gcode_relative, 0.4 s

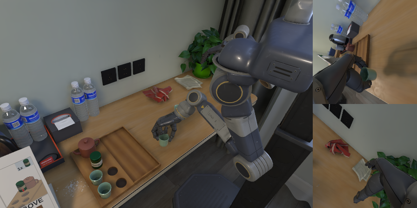R 394 -295 983, 0 0 -100, 100 0 0, 96, tips 15 -12 123, 21 106 124, 4 106 125, -13 107 122, -28 104 102. L 290 217 824, -19 29 -94, -85 -53 1, 38, tips 15 -19 124, 24 -72 125, 6 -72 125, -10 -41 58, -22 -41 52. Base. Camera -76 690 1472, 53 -59 -61, -72 -69 4

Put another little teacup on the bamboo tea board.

T2 G91 G1 X46.8 Y82.2 Z-0.2 A-0.1 B-0.2 C-15.7 S22.8
T2 M100 (little) -0.3 -0.8 -1.7
